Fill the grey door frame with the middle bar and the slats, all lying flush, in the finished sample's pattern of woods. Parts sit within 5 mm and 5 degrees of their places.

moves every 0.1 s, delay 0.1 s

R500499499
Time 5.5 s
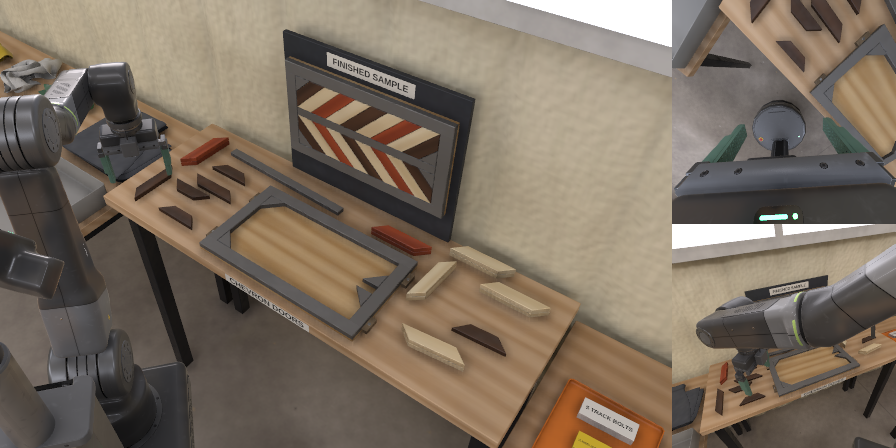C545 R394717510500600500598500522110e391625424

B503496500
B509486500
B517473500
B525463499
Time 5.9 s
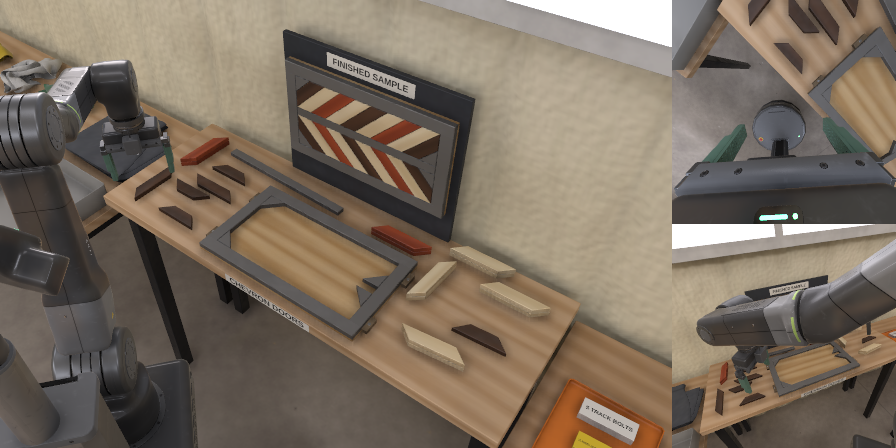C545 R398716514500600500598500522110e396625429

B530456499
B531454499
B528457500
B523465500
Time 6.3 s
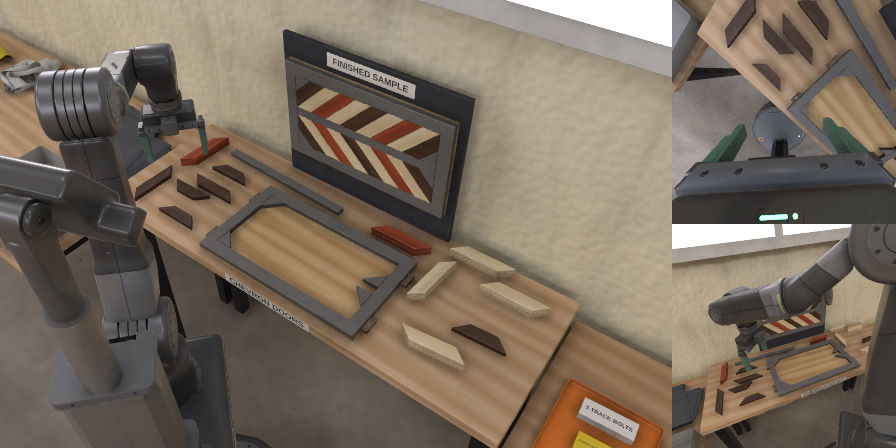C545 R414717530500600500598500522110e408625442

B516476500
B508489500
hold
hold
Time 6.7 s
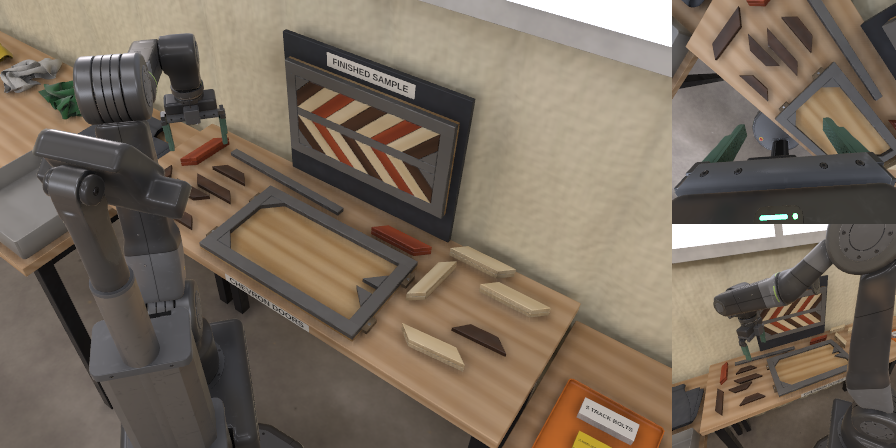C545 R421717538500600500598500522110e418625451

hold
hold
hold
R500500499
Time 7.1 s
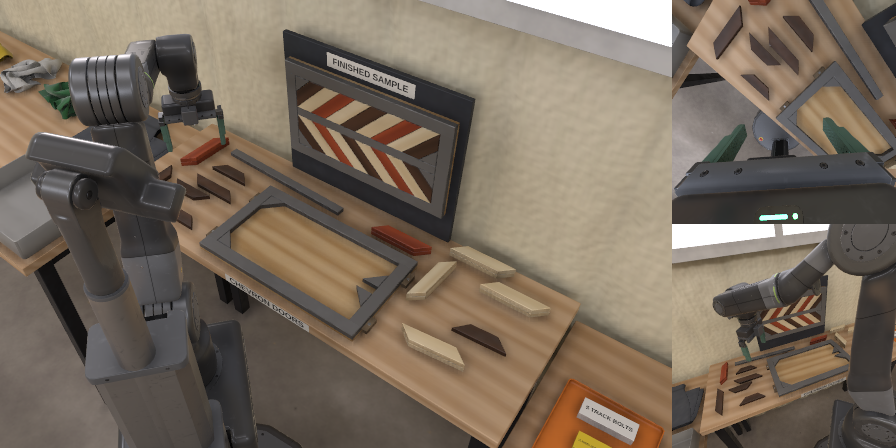C545 R420717537500600500598500522110e417625451

hold
hold
R503500498500502500500
R507502497500504500500
R512504496500507500500
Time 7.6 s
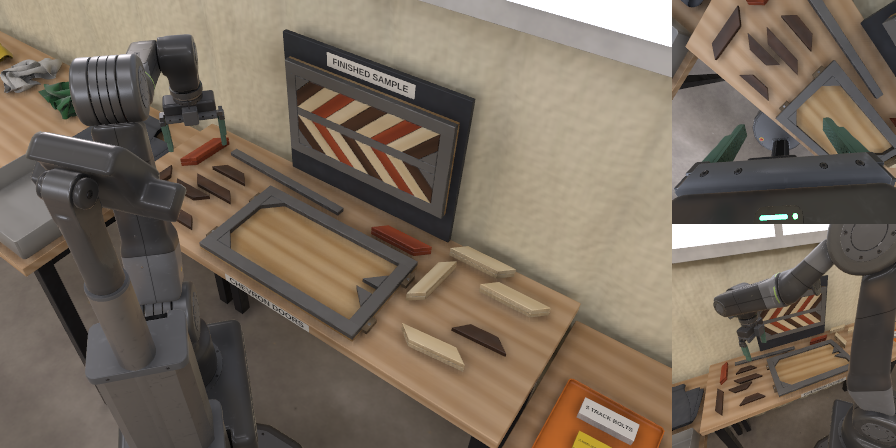C545 R422717537500600500598500519110e418625451

R518505494500510500500
R524506492500514500500
R529508491500516500500
R531509490500518500500
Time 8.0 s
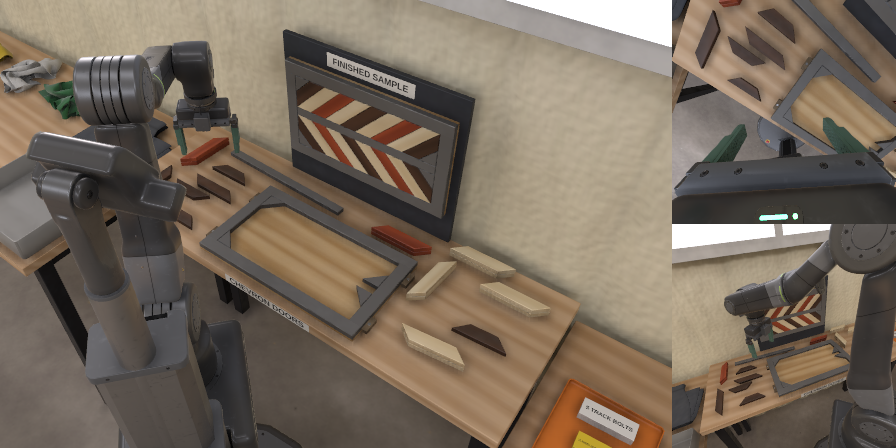C545 R430720535500600500600500503110e419624451

R532509490500518499500
R531510490500518499500
R531510491501518500500
R531509490500518500500
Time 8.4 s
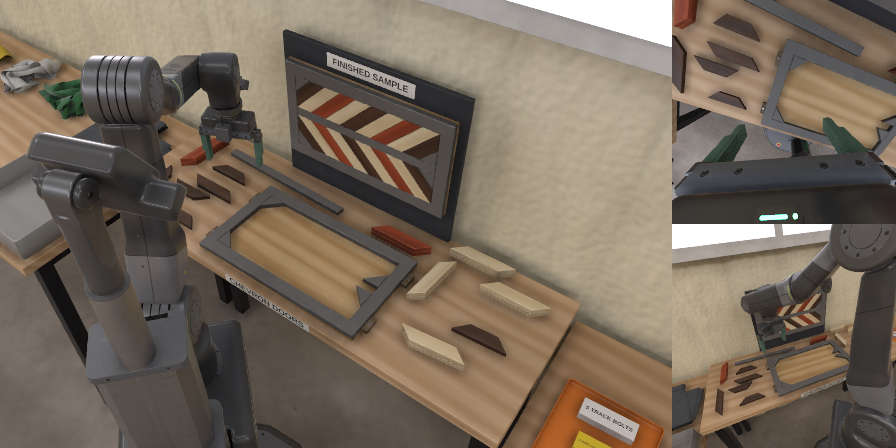C545 R446725531500600500596500472110e424625451

R531509490500518499500
R529509491500517499500
R527508492500516500500
R523507493500513500500
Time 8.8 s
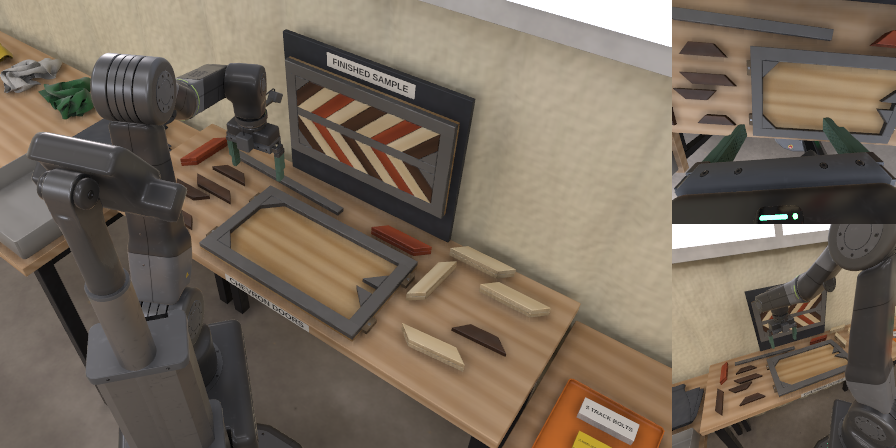C545 R457729527500600500587500451110e426625452

R518505494500510499500
R512503495500507499500
R508502496500505500500
R505502497500503500500
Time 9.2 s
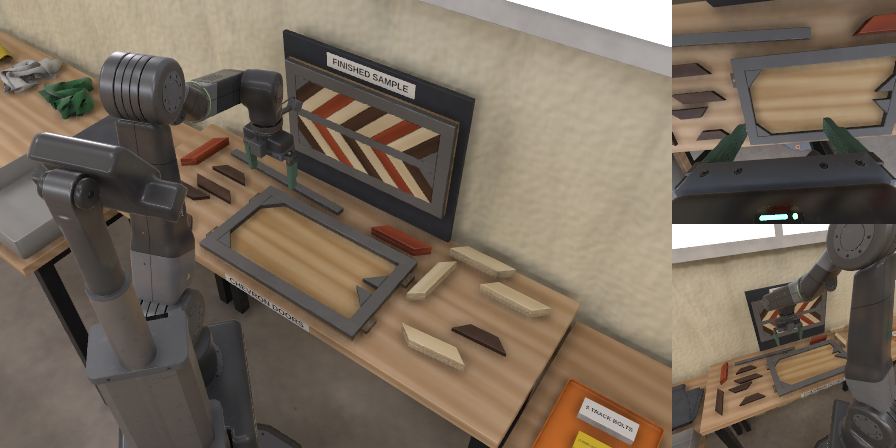C545 R465731525500600500579500439110e429625454

R503501499500502500500
R501500499
hold
hold
hold
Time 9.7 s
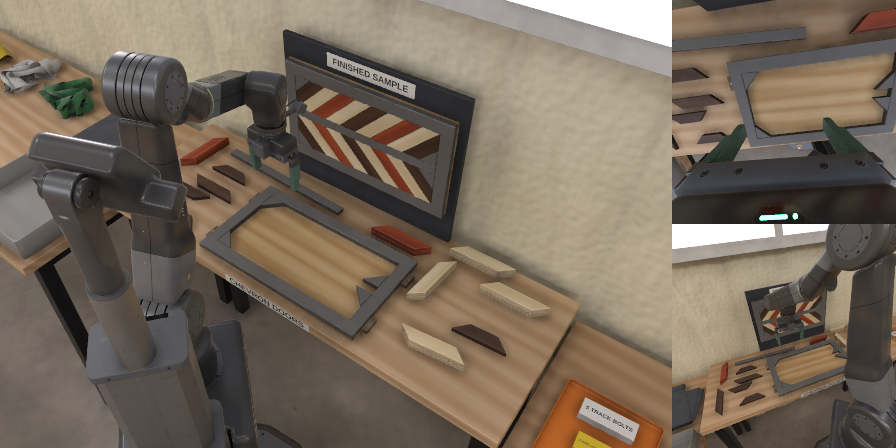C545 R466731525500600500578500437110e430626454

hold
hold
R499499499
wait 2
R499499499
hold
R499500500
R499502503501501499500
R499506509503500498460
R498511518505500496460
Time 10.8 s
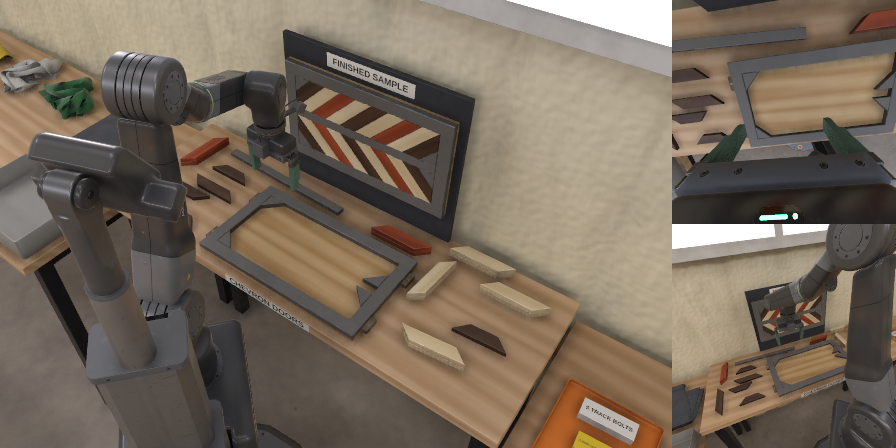C545 R466731526500600500577500437110e429626454

R497517528507500494460
R495522538509500492466
R495526544511500491500
R495527547512500490500
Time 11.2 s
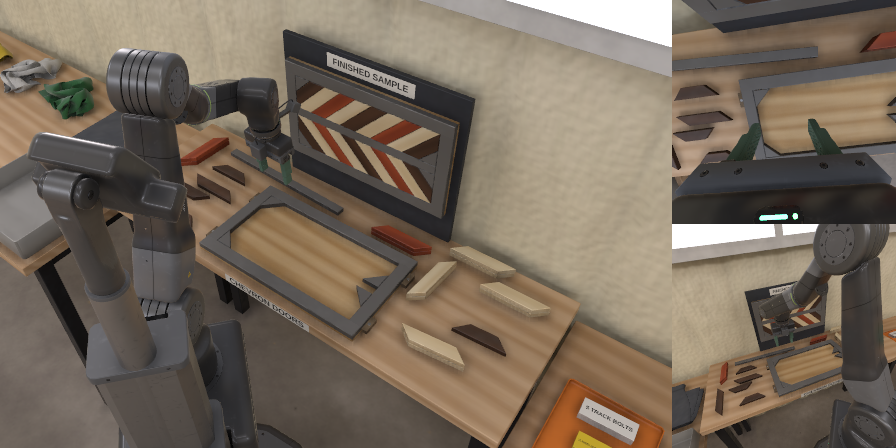C545 R465739537508599510577500437066e429628462

R496527548513500490500
R495526545512500490500
R496523540511500491500
R496519533509500493500
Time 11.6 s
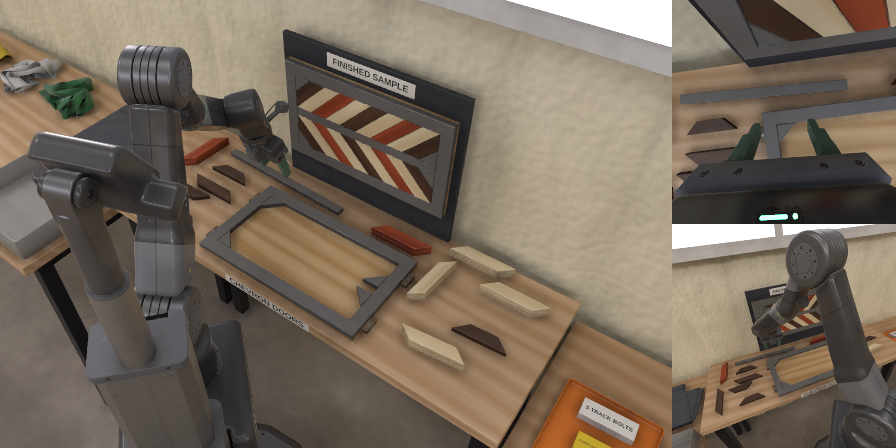C545 R463751558523594526577499436066e427635477

R497515526508500495500
R498510519506500496500
R498506512504500497500
R499503507503499498500
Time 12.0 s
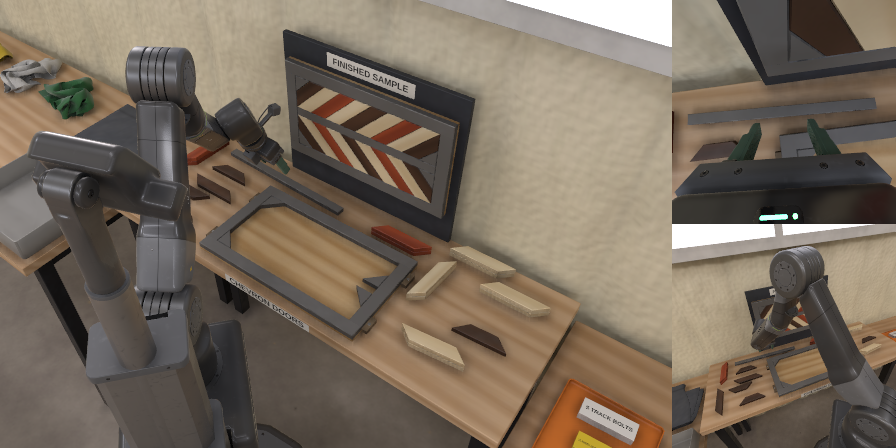C545 R461758570530588536577500436066e426641487

R499502504
hold
hold
hold
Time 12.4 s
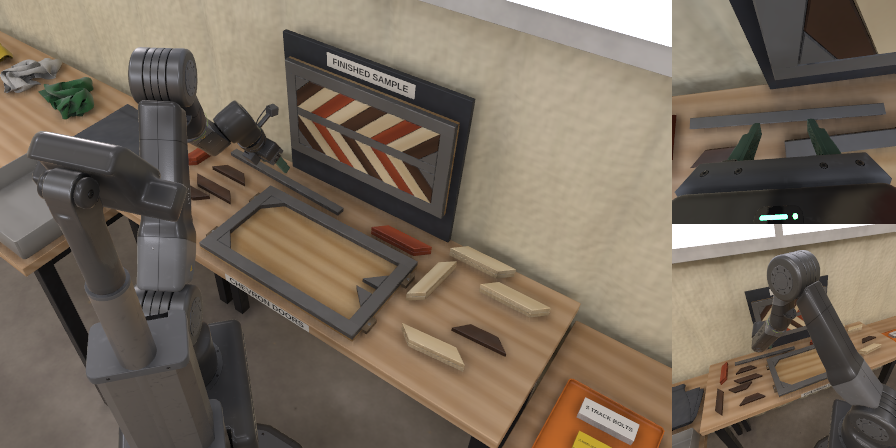C545 R461759572531587539578500437066e426642489

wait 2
R501498499
hold
R500499498
hold
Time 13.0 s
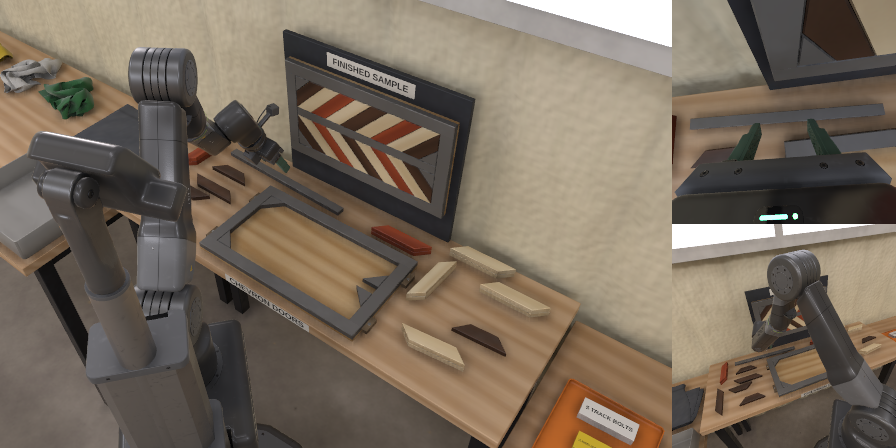C545 R461759572531587539578500437066e426642489

hold
R502503502501501499500
R504507505502500498500
R508515509503500497500
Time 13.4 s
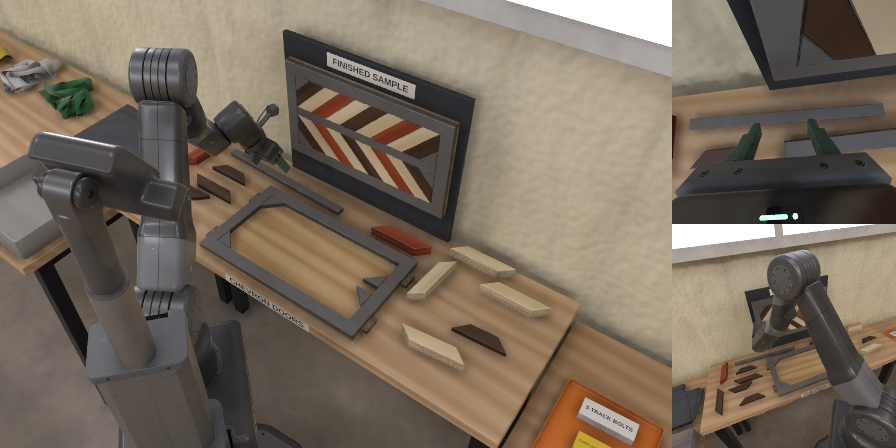C545 R461760573532586539577500436066e426643489

R511521513504500497500
R512526514504500497500
R511525513503500498500
R509520510502499499500
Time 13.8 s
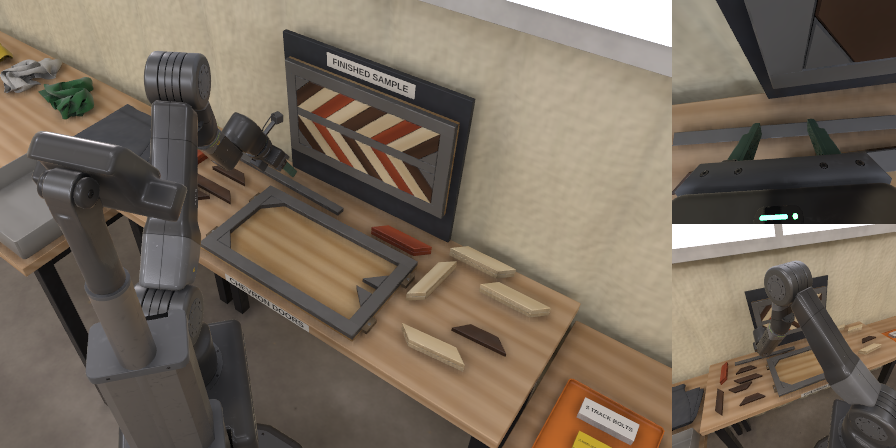C545 R466768578536583543577499436066e431650497

R507515508
R504510505501500500500
R501505502
R498501497500499500500
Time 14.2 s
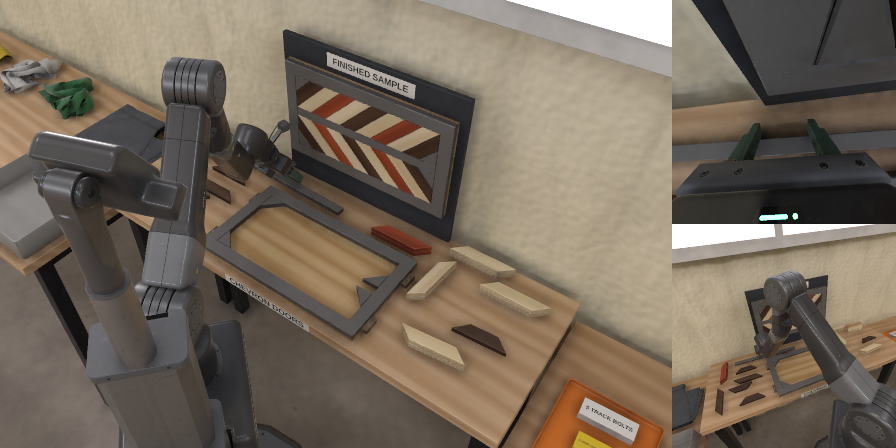C545 R469776582536582544578500437066e435656503

R495499493500498500500
R493499491500498500500
R493499490500498500500
R494500492500498500500
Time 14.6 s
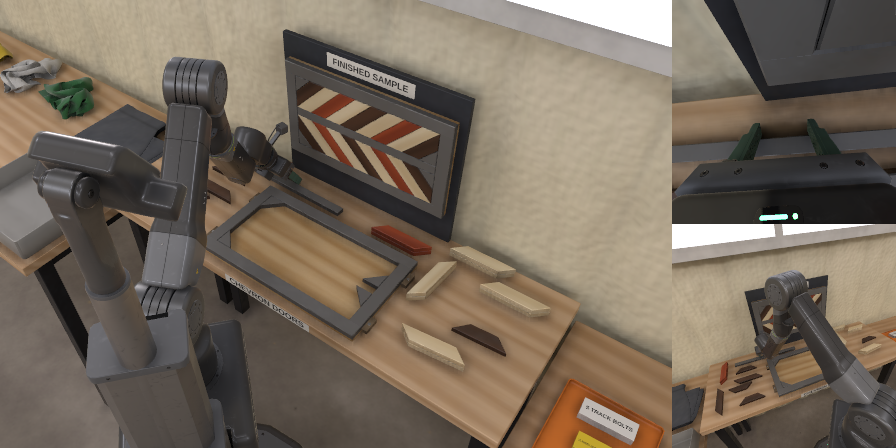C545 R467777580535582545579500438066e436655502

R495500495
hold
hold
hold
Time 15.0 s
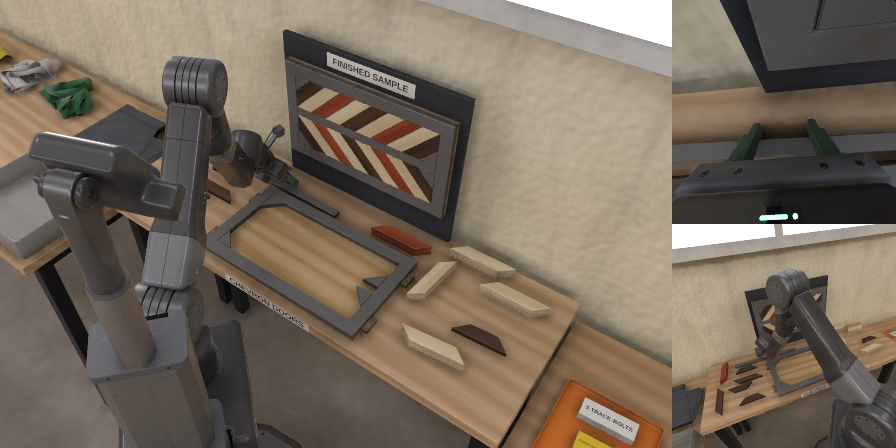C545 R466777578535582546580500440066e436654501

R498494497
R497488495500499500500
R494478492500498500500
R492473490499496501466
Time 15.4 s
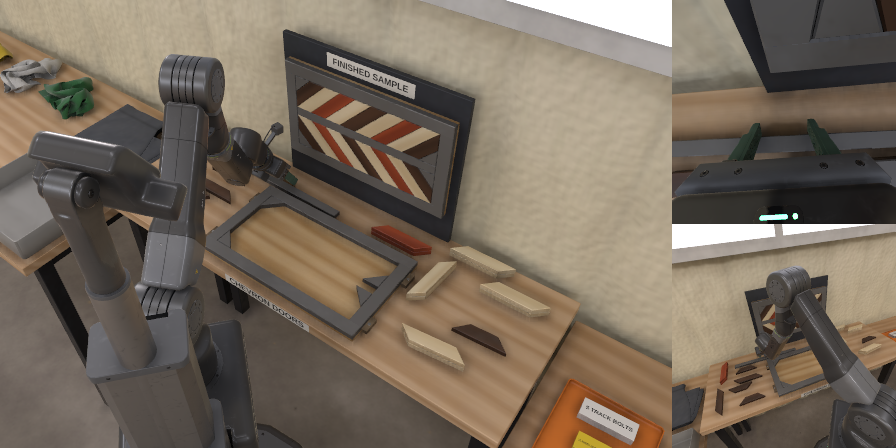C545 R465774577534582546580500441066e435652499

R493479492498492502500
R495490496496489502500
R498497498495487502500
R498499498495486502500
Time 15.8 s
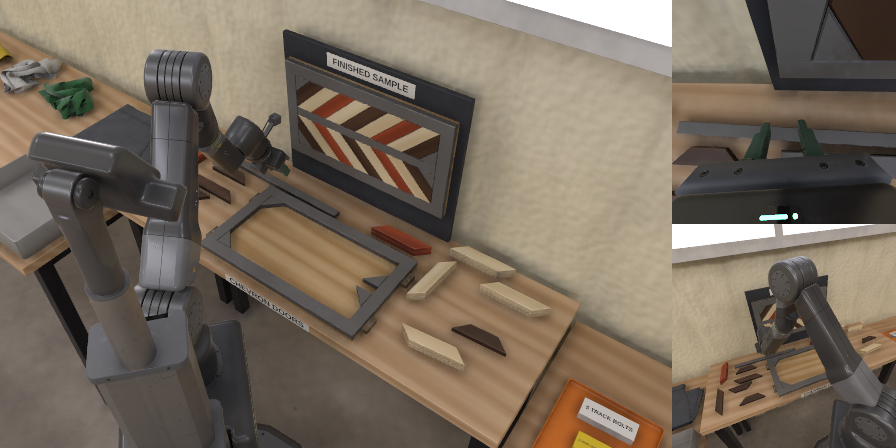C545 R462766575526585546587500452032e431646493

R498500498495486502500
R497500498494485502500
R496500498493483502500
R496500498493482501500
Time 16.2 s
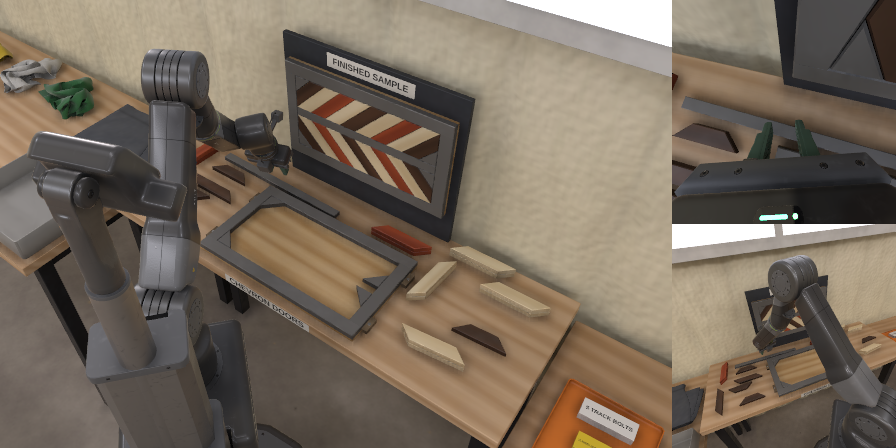C545 R461767574511590543597500475032e431645492

R497500498493481501500
R498500498493482501500
R498500498493482501500
R498500497493482500500
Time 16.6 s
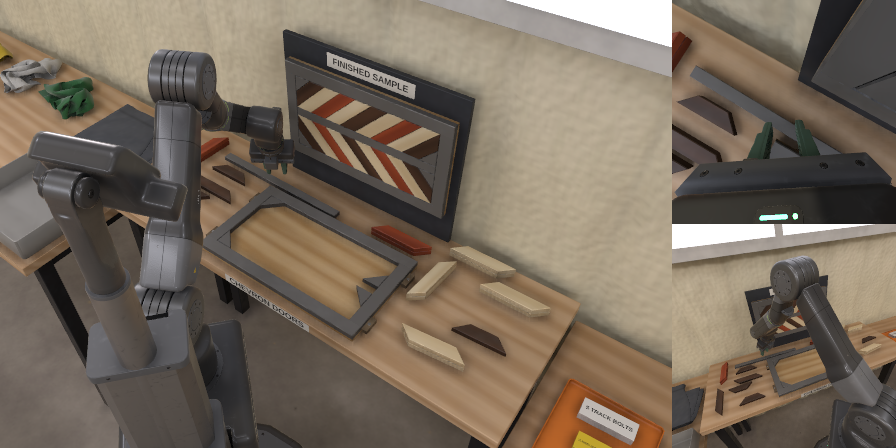C545 R460767574500593536600500499032e433646493

R499500497493482499500
R499500497493482498500
R499500497493482498500
R499499497493482498500
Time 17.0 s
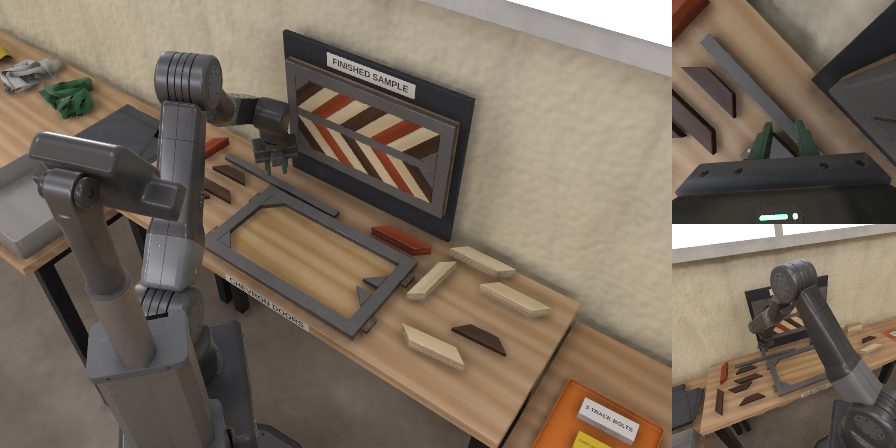C545 R460767573493597523596500530032e435649496

R499499497493482498500
R499499498494482497500
R500500498494482496500
R500500497494483496500
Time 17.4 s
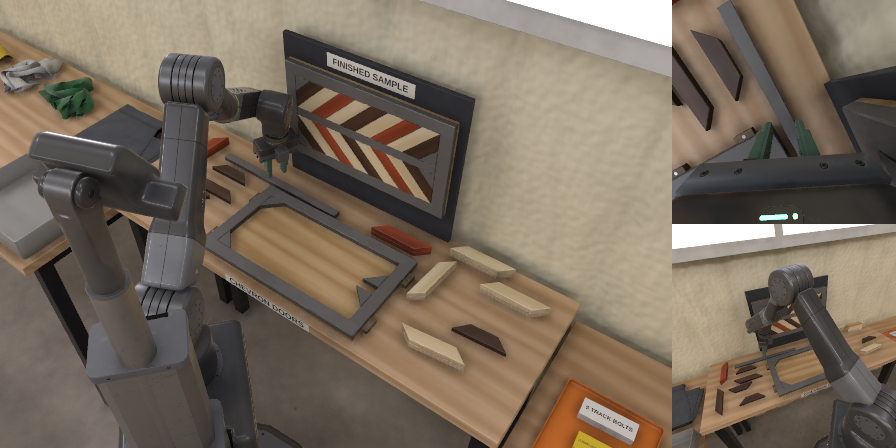C545 R460767573492599513586500552032e436651498

R500499497495483496500
R500499497495484496500
R501499498496485496500
R501501499497487496500
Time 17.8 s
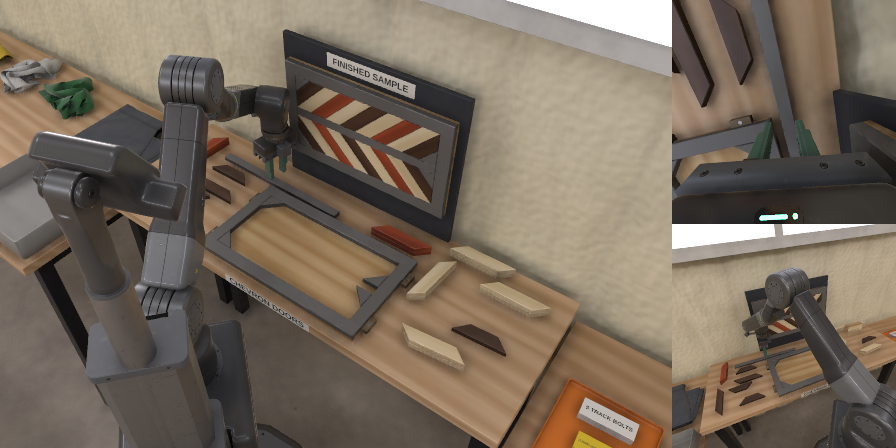C545 R460767572496600504570500571032e435653500

R501502499498490497500
R501505501499494498500
R502507502499497499500
R501506501
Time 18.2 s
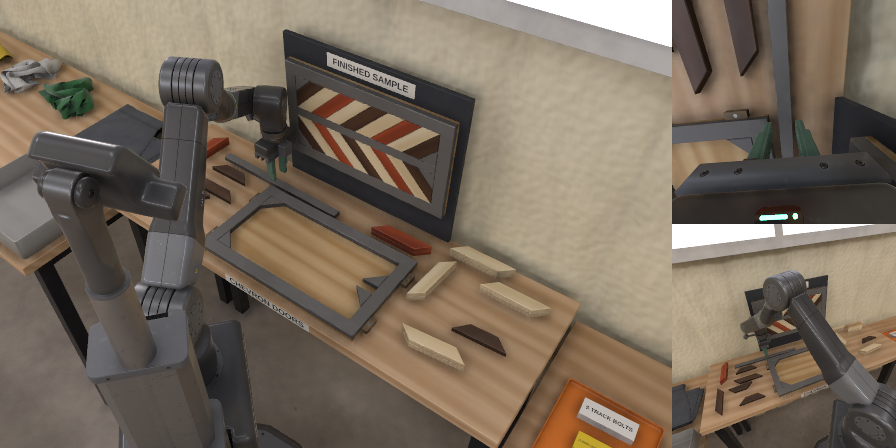C545 R461769572500600500560500580032e434655502

R500503500
hold
hold
R499503499500502500500
R499508499500503499500
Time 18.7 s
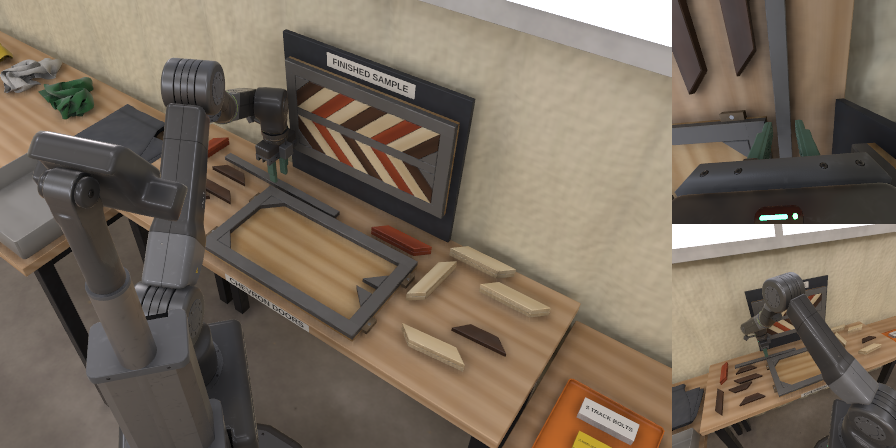C545 R461771573500600500560500580032e434656504

R499513499
R499515498501501500500
R500513498
R500508499
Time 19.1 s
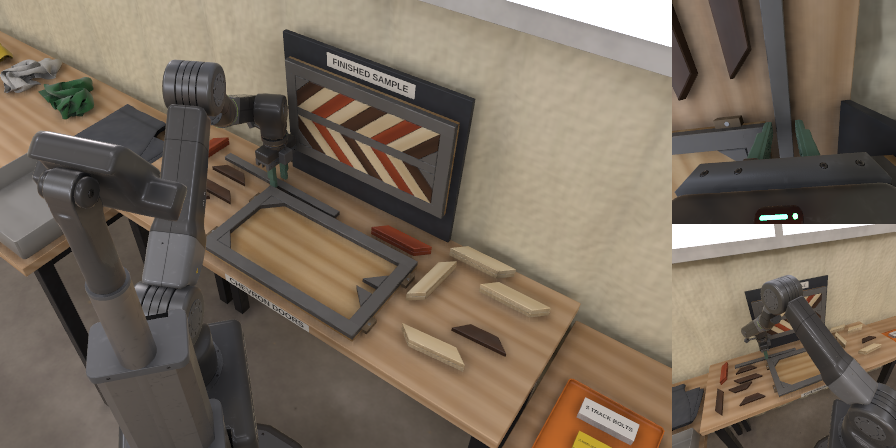C545 R461776573500600500562500578032e434659506

R499503499
hold
R499499499500500500480
hold
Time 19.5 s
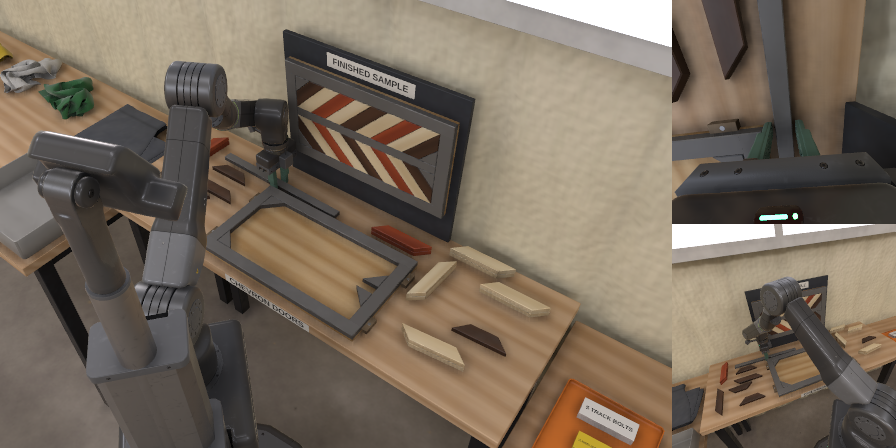C545 R461778573500600500562500578032e435660507

hold
hold
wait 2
R500498499
R500494499
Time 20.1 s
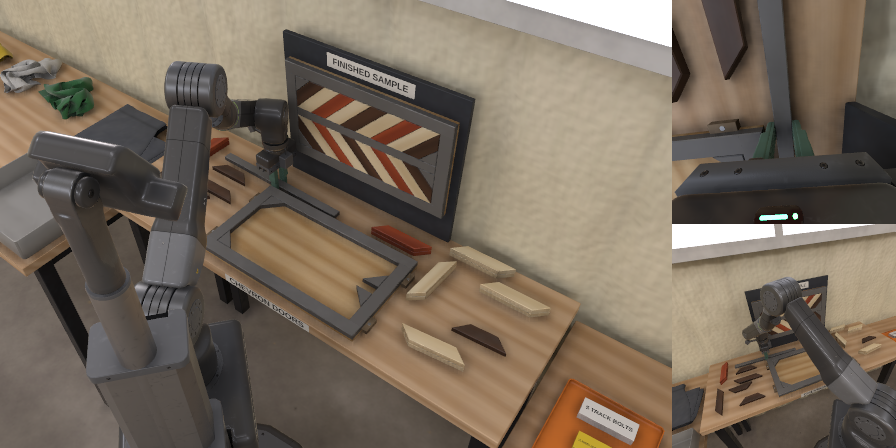C545 R461779573500600500562500578023e435660507

R499487499
R499476497
R501468493
R506470477
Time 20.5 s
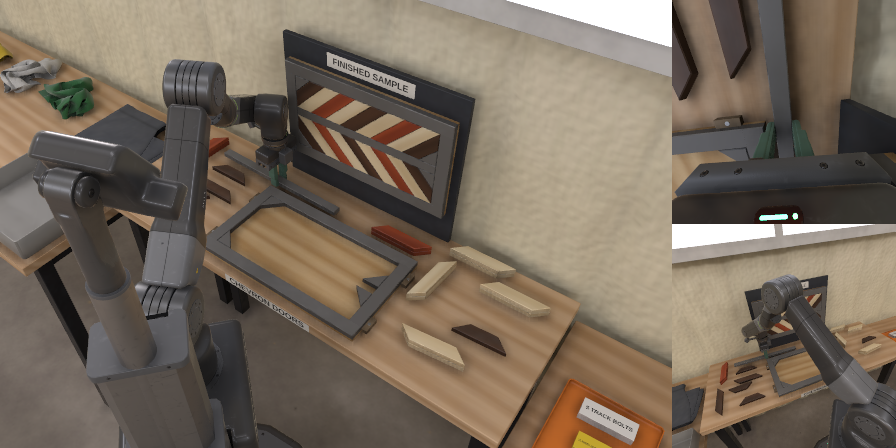C545 R461773573500600500562500578023e434657504

R512478460500499500500
R515488450
R516497447
R515501446499499500500
